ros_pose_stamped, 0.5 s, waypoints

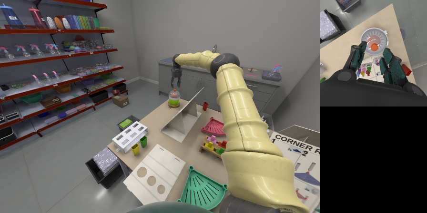R 961 -524 230, 1 0 -100, -23 -97 0, 46. Base. Camera 132 -34 656, 76 -30 -58, -37 -93 0
pose: {position: {x: 0.9608, y: -0.5244, z: 0.2300}, orientation: {x: 0.993, y: -0.117, z: 0.006, w: 0.001}}
gripper: {position: 0.0462}
base: {forward: 0.0000, left: 0.0000, turn_left: 0.000}

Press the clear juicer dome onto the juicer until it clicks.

pose: {position: {x: 0.9029, y: -0.5047, z: 0.2777}, orientation: {x: 0.993, y: -0.117, z: 0.004, w: 0.001}}
